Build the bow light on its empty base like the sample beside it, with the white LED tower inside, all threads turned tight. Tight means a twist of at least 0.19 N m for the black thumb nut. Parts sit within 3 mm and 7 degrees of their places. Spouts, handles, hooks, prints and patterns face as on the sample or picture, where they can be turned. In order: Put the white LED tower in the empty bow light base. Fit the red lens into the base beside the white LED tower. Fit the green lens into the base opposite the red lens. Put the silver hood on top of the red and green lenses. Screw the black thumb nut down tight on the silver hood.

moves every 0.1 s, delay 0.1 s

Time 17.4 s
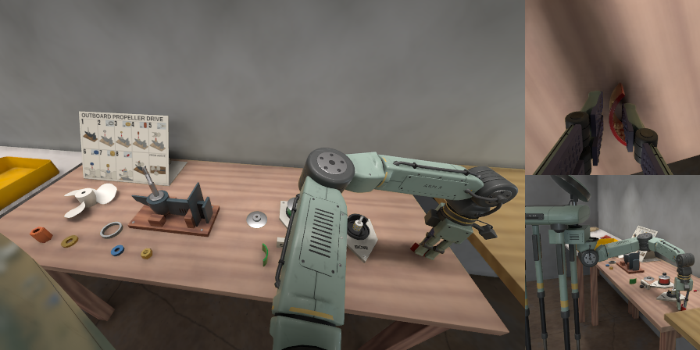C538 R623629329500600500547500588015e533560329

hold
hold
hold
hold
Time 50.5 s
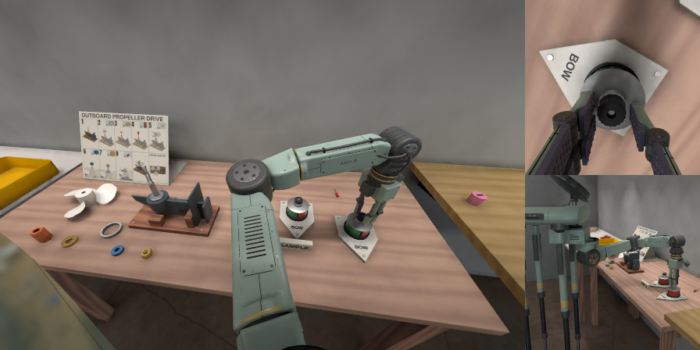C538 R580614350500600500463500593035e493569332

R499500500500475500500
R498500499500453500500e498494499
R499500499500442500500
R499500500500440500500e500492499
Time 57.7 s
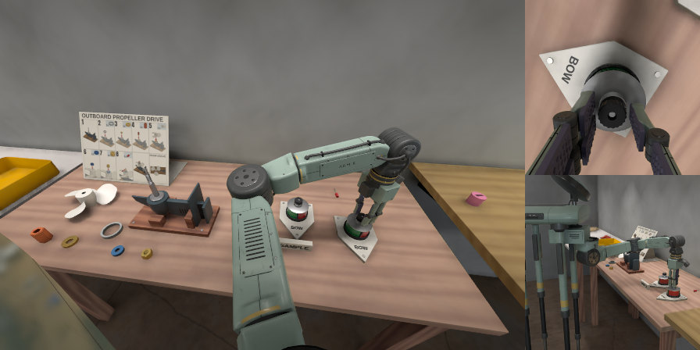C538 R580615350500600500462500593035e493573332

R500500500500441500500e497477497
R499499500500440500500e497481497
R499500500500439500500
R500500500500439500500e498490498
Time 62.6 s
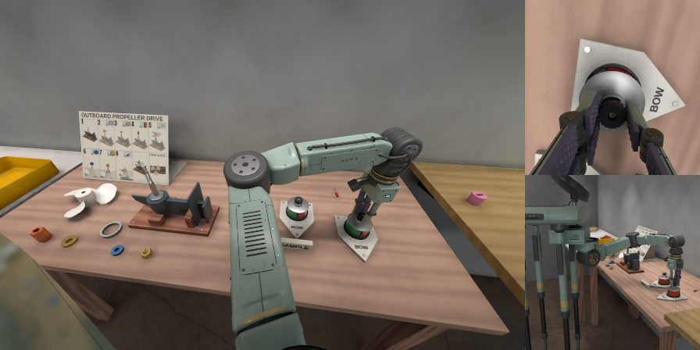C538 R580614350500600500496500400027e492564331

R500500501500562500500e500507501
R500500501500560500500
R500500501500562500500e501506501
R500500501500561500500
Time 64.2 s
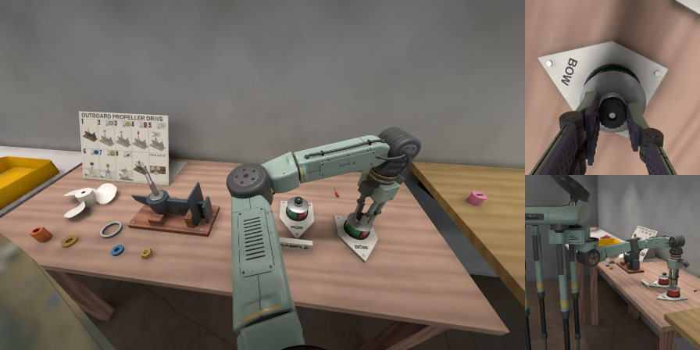C538 R580615350500600500469500595027e493572332

hold
hold
R500500499500496500500
R500500499500475500500
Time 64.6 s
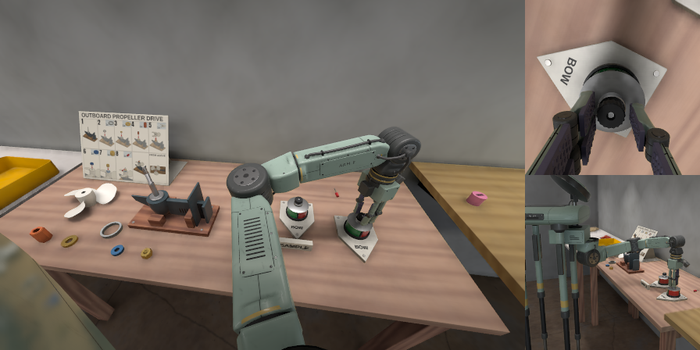C538 R580615350500600500469500595035e493572332

R500500500500453500500e498494499
R500500500500441500500
R500500500500440500500
R500500500500439500500e498493499
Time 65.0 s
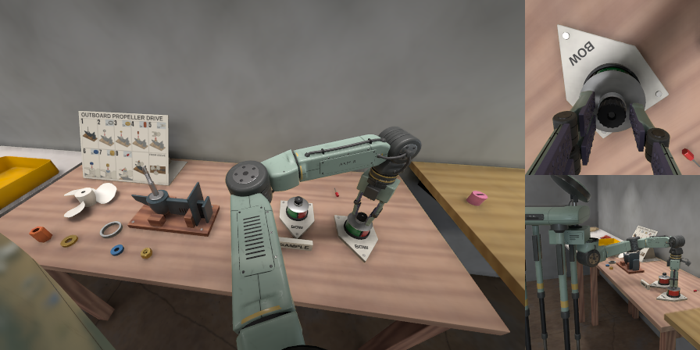C538 R580614350500600500422500563035e493570332

R500500500500439500500
R500499500500439500500
R500500499500438500500e499493499
R500500500500439500500
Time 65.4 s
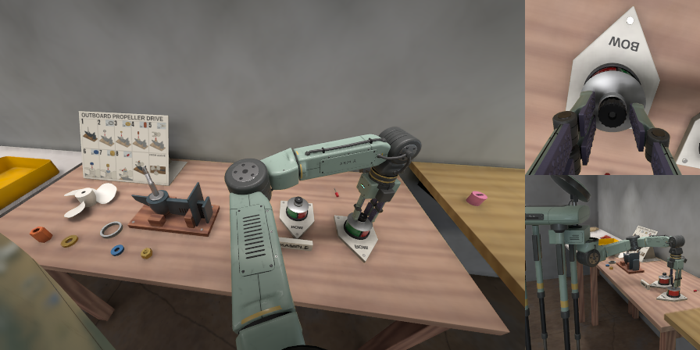C538 R580614350500600500402500478035e493569332

R500500500500438500500e500492499
R500500500499440500500
R500500500500440500500e498491498
R500500500500438500500
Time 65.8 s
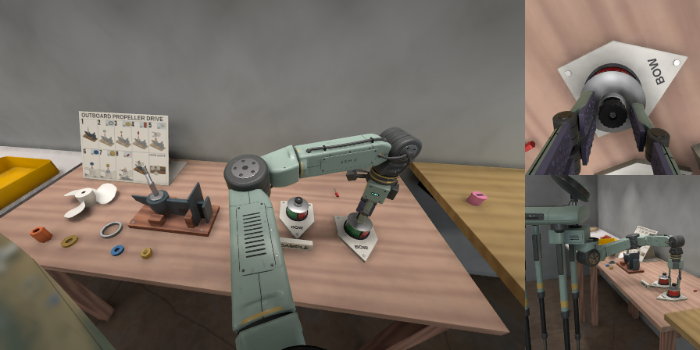C538 R580615350500600500455500411035e492566331

R500500500500439500500e499489498
R501500500500438500500
R500500500500439500500e500490498
R500500500500439500500
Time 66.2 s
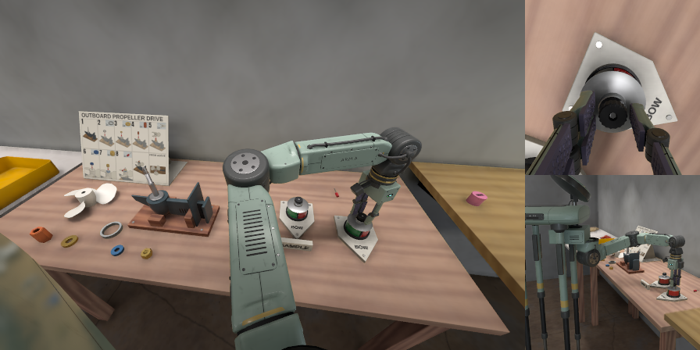C538 R580615350500600500542500409035e492562331

R500500500500439500500e499488497
R500500500500440500500
R500499500500438499500e499488497
R500500500500439499500
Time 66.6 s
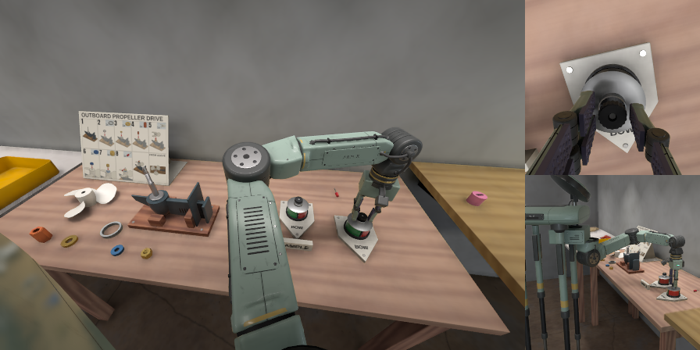C538 R580615350500600500597500477035e492557330

R500500500500439500500e501486496
R500500500500440500500
R500499501500438500500e502484495
R500500500500439500500
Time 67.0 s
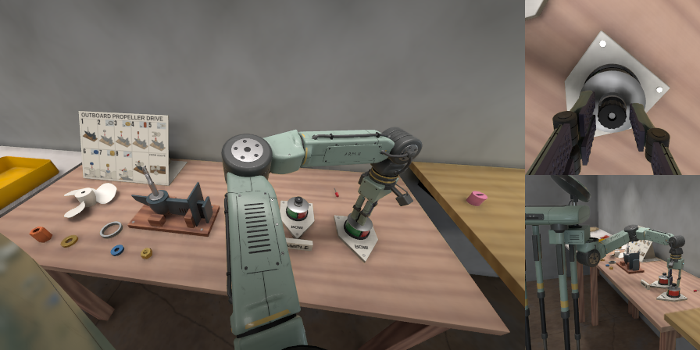C538 R580614350500600500579500561035e492552328

R500500500500444500500e502485495
R500500500500463500500
R500500500500487500500
R500500500
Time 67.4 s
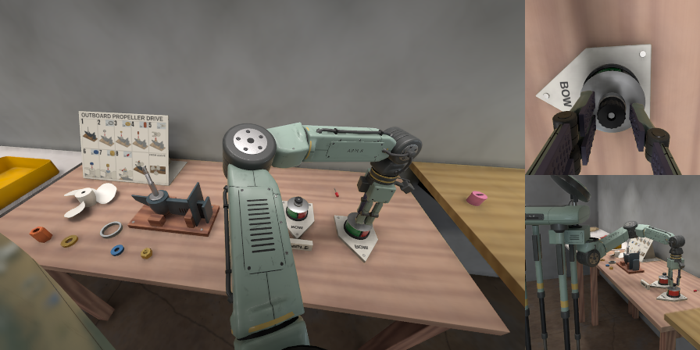C538 R580614350500600500516500599035e493546326

R500500500
R500500500500500500489
hold
R500500500
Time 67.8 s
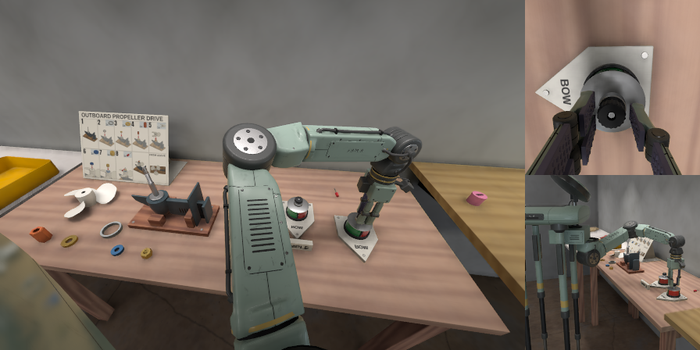C538 R580614350500600500514500599033e493546326

hold
hold
R500500500500500500495
R500500500500504500500
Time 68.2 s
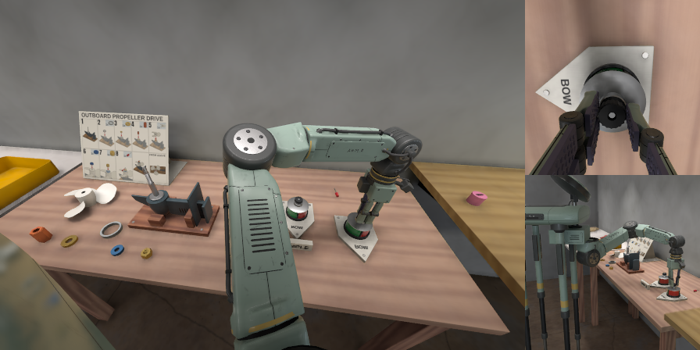C538 R580614350500600500514500599027e493546326

R500500500500525500500
R500500500500547500500e497512504
R500500500500558500500
R500500500500561500500e498513504
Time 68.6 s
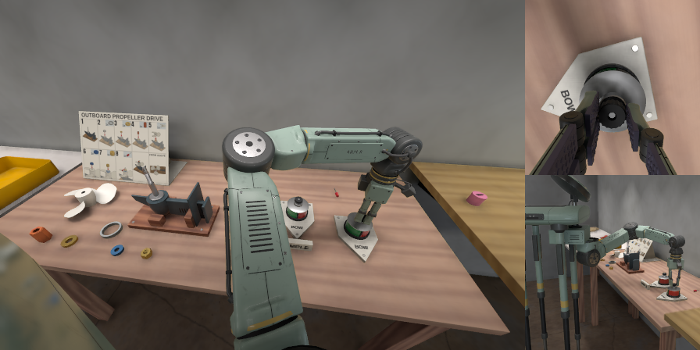C538 R580615350500600500547500588026e493549327

R500500500500562500500
R500500500500560500500e499514504
R500500500500561500500e499512503
R500500500500561500500
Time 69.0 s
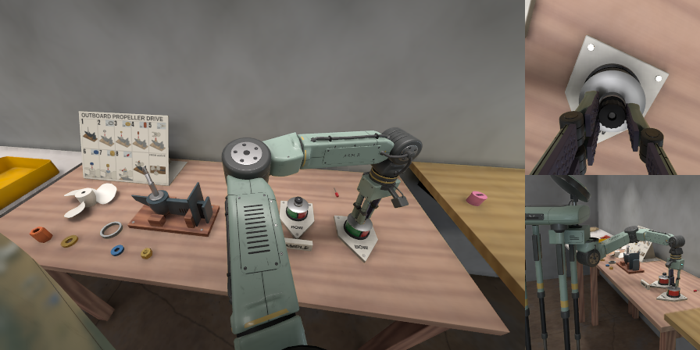C538 R580615350500600500598500519026e492555329

R500500500500561500500e501511503
R500500501500562500500
R500500501500562500500e500509502
R500500501500561500500
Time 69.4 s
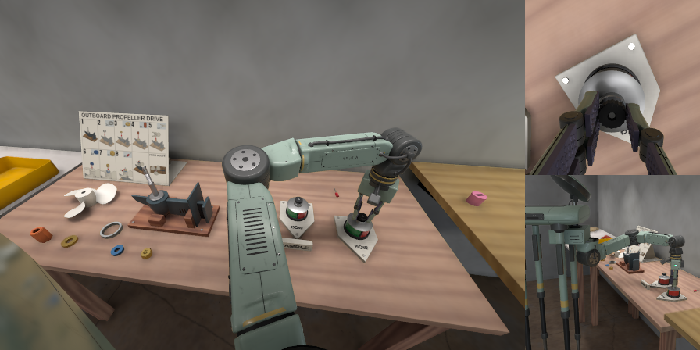C538 R580615350500600500576500435026e492560330

R500500501500560500500e501509502
R500500501500560500500
R500500501500561500500e500507501
R500500501500562500500
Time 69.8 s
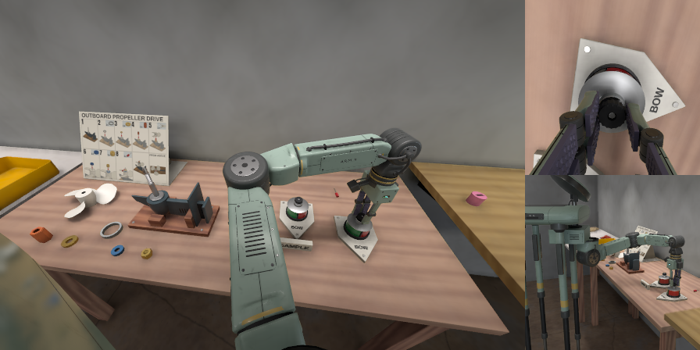C538 R580615350500600500497500400026e492565331

R500500501500562500500e501506501
R500500501500562500500
R500500501500562500500e501506501
R500500501500560500500
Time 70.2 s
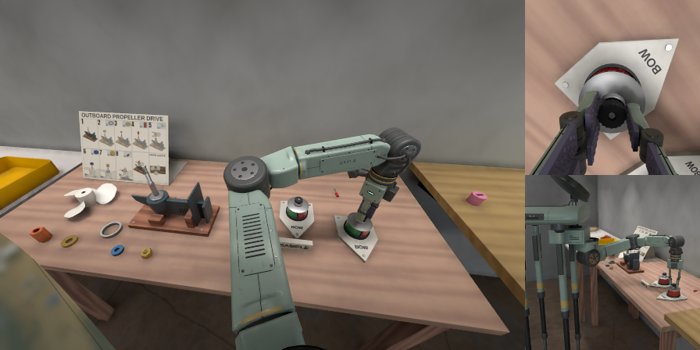C538 R580615350500600500419500441026e492568332

R500500501500562500500e502505501
R500500501500561500500
R500500501500562500500e503505501
R500500501500562500500
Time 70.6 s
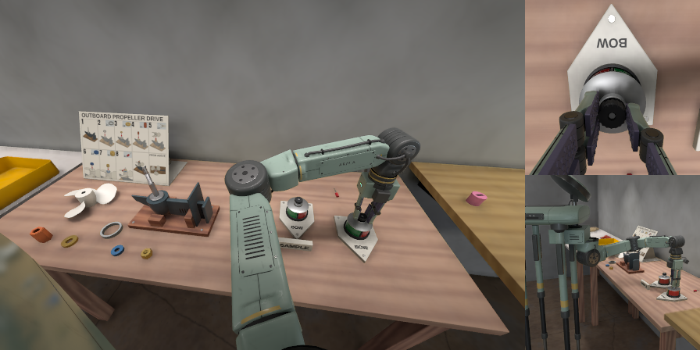C538 R580615350500600500403501525026e493571332

R500500500501561500500e500501500
R500500500501557500500
R500500500500536500500
R500500500500514500500
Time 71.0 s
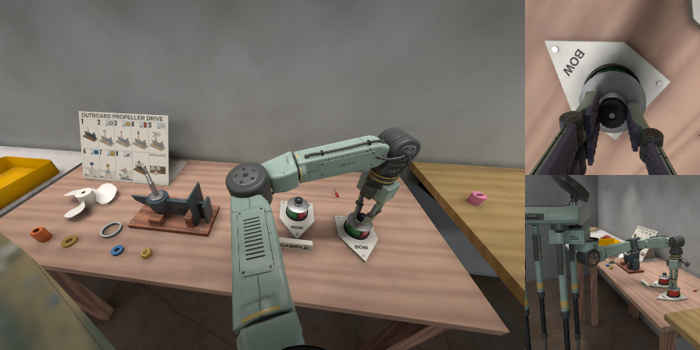C538 R580615350500600500457500590026e493572332

hold
hold
R500500500500499500510
R500500500500499500508
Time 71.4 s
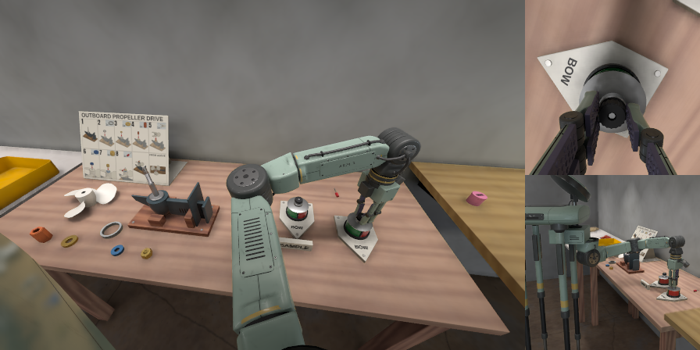C538 R580615350500600500469500595026e493573332

hold
hold
R500500500500496500500
R500500500500477500500e501497500
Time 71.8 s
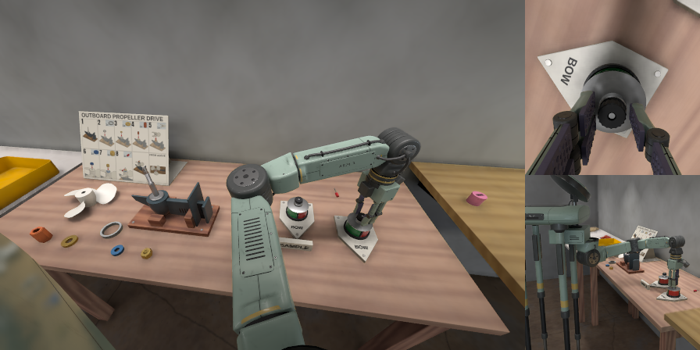C538 R580615350500600500468500595035e493573332

R500500500500456500500
R500500500500445500500e498493499
R500500500500442500500
R500500500500441500500
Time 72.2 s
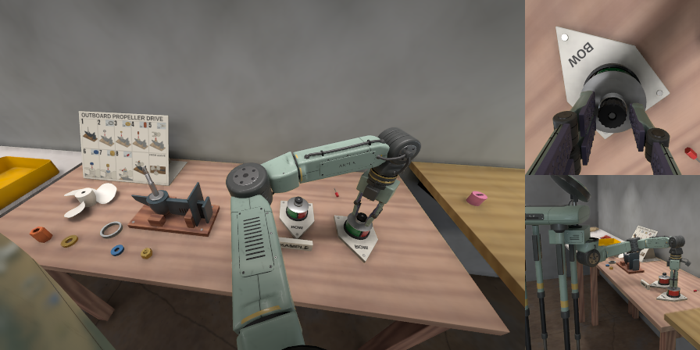C538 R580615350500600500424500566035e493571332

R500500500500441500500e501495500
R500500500500442500500
R500499500500443500500e499493499
R500500500500441500500
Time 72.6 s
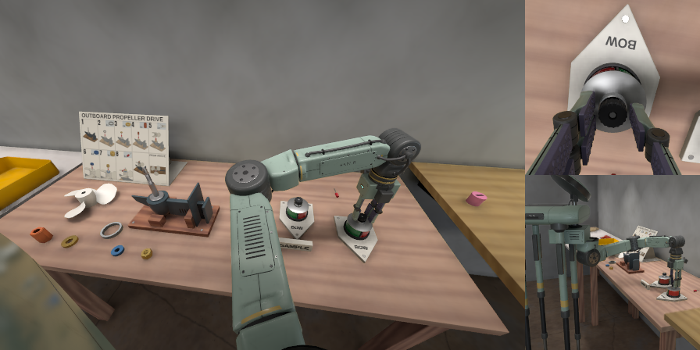C538 R580615350500600500401500486035e493570332

R500500500500441500500e500492499
R500500500500442500500
R500500500500441500500e498490498
R500500500499441500500
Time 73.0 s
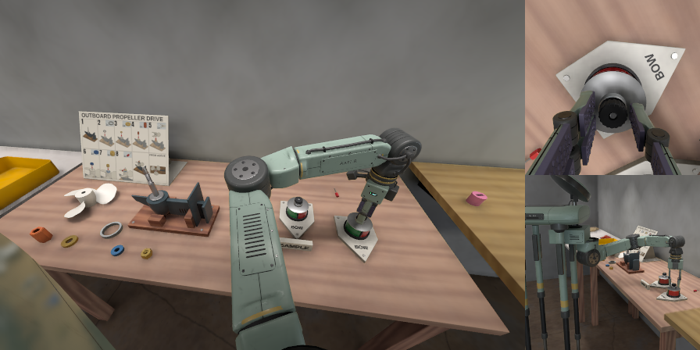C538 R580615350500600500446500416035e492567331

R500500500500442500500e498490498
R500500500500442500500
R500500499500442500500e499490498
R500500500500441500500
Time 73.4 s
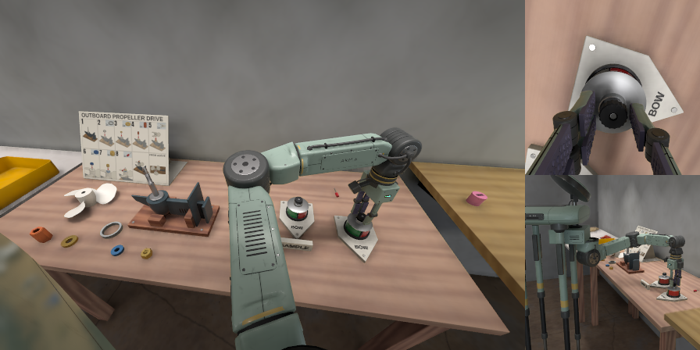C538 R580615350500600500528500404035e492563331

R500499500500442500500e500491498
R501500500500442499500
R500500501500443500500e499488497
R500500500500441500500
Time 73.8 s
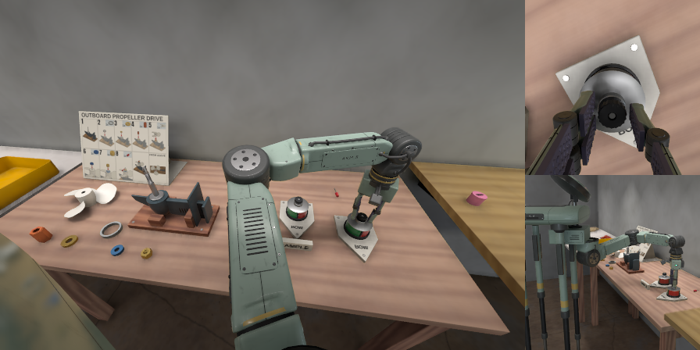C538 R580615350500600500590500457035e492559330

R500500500500442500500e500488497
R500500500500441500500
R500499500500443500500e501489497
R500500500500442500500e501486496
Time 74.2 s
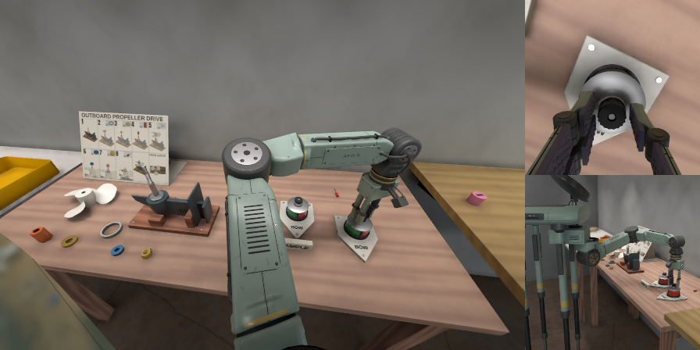C538 R580615350500600500591500541035e492554329

R500500500500446500500
R500500500500466500500
hold
R500500500500498500500
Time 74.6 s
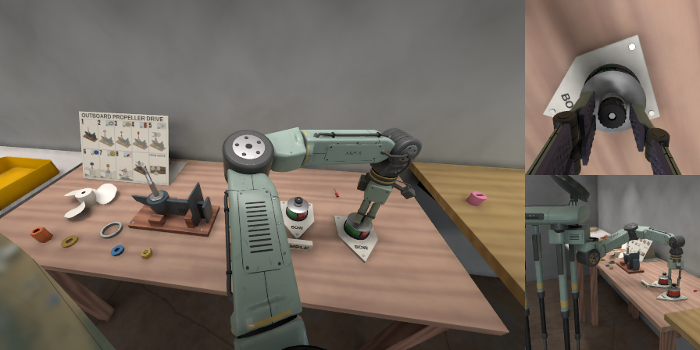C538 R580615350500600500542500591035e493550327

hold
hold
R500500500500500500489
hold
hold
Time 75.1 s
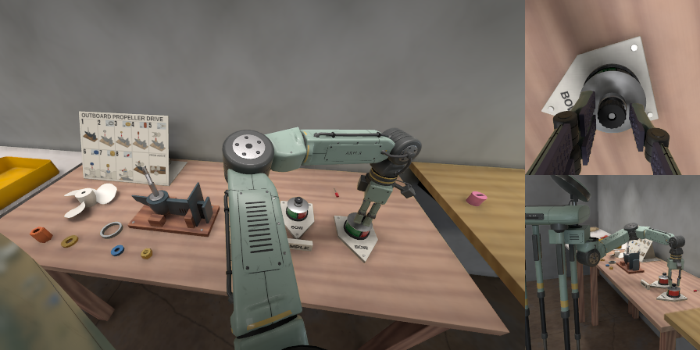C538 R580615350500600500540500592032e493550327

hold
R500500501500504499500
R500500500500525499500e499504501
R500500500500547500495
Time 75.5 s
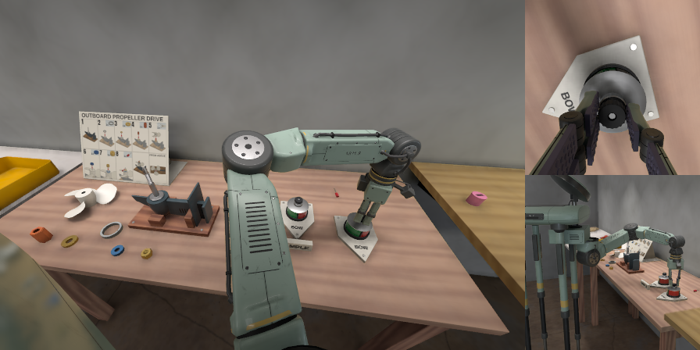C538 R580615350500600500546500589027e492550328

R500500500500557500500e500513504
R500500500500560500500
R500500500500560500500e500511503
R500500500500560500500
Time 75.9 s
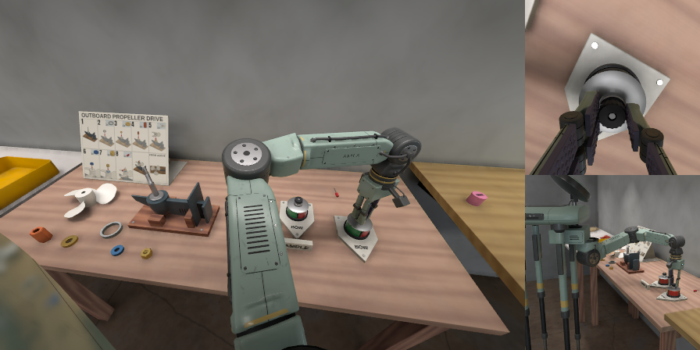C538 R580615350500600500597500526027e492555329

R500500500500559500500e499509502
R500500500500560500500
R500500500500560500500e499510502
R500500500500559500500
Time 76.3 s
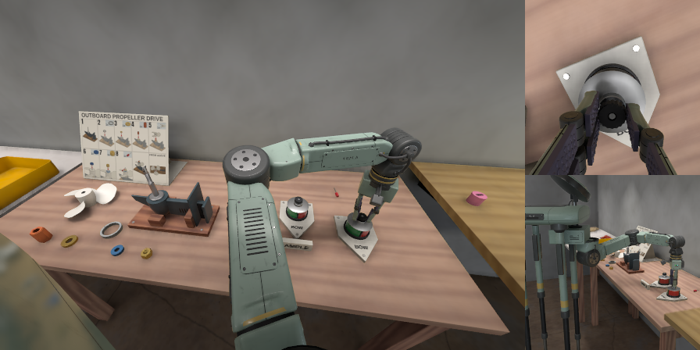C538 R580615350500600500582500442027e492559330

R500500500500559500500e501509502
R500500500500560500500
R500500500500560500500e499507501
R500500500500560500500
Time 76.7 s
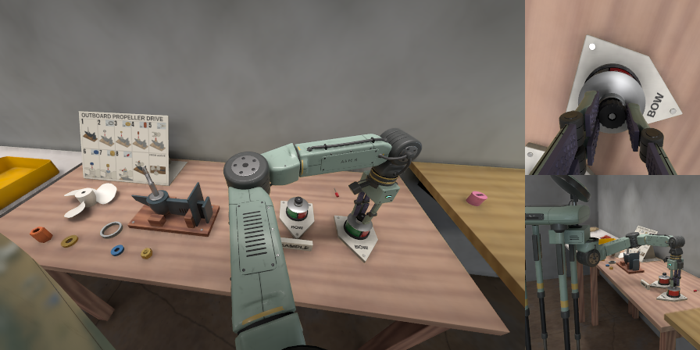C538 R580615350500600500508500400027e492564331

R500500501500559500500e500507501
R500500501500559500500
R500500501500561500500e501506501
R500500501500559500500
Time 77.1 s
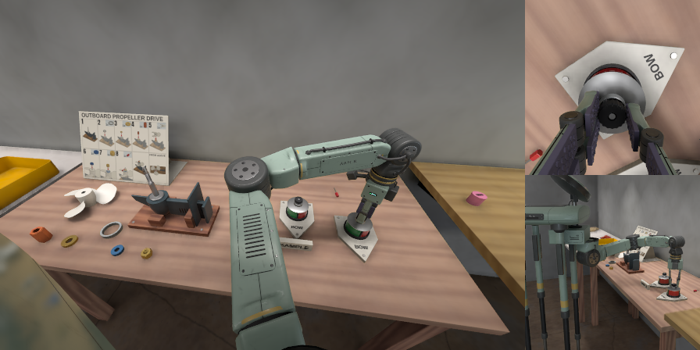C538 R580615350500600500428500430027e492567332

R500500501500559500500e502505501
R500500501500561500500
R500500501500559500500e502505501
R500500501500556500500
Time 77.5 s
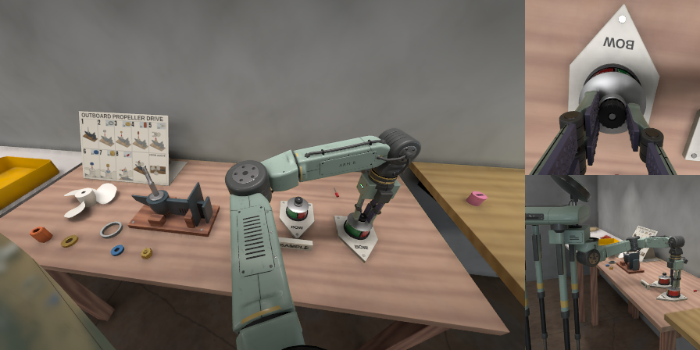C538 R580615350500600500400500510027e493570332

R500500501500547500500e500501500
R500500501500533500500
R500500500500519500500
R500500500500507500500
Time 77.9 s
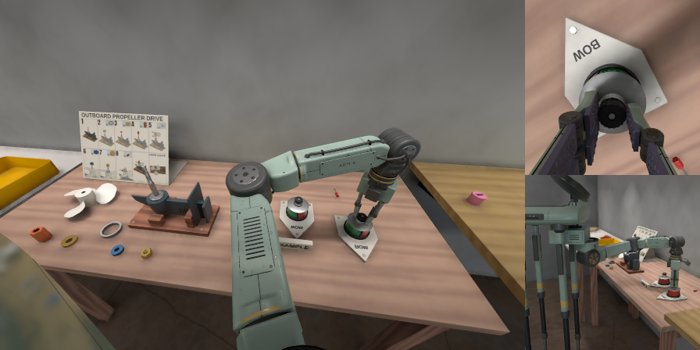C538 R580615350500600500423500564027e493571332

hold
hold
R500500500500501500521
hold
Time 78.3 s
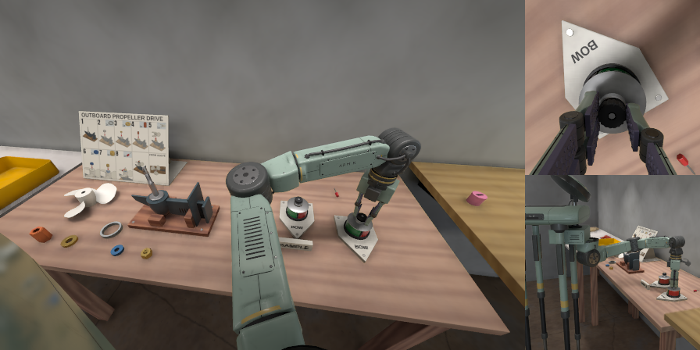C538 R580615350500600500425500566027e493571332

hold
hold
hold
hold
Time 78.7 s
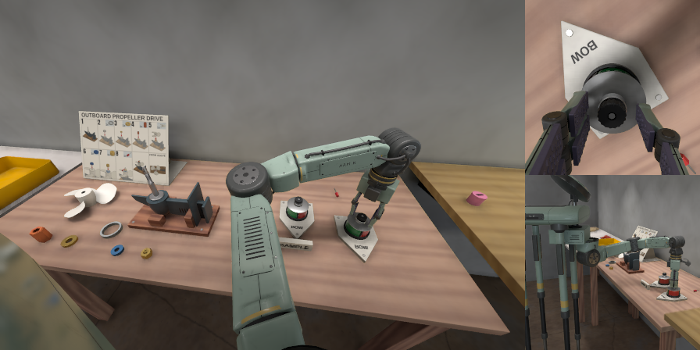C538 R580615350500600500425500566048e493571332

R500496500
R500490500e500490499
R500480500e500475497
R500470500e501470496
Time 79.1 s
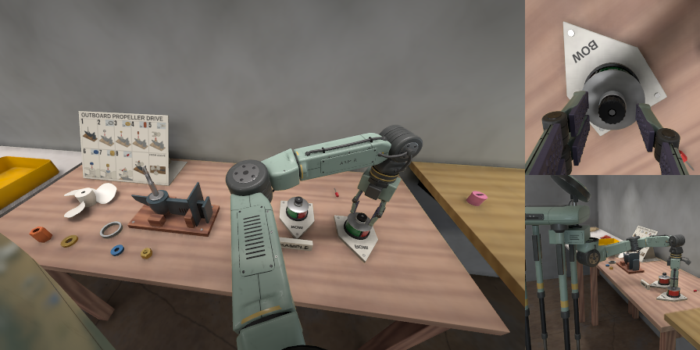C538 R580612350500600500425500566048e493570332

R500465500e502475496
R500466500e502472494
R500472500e502471493
R500479500e502480495
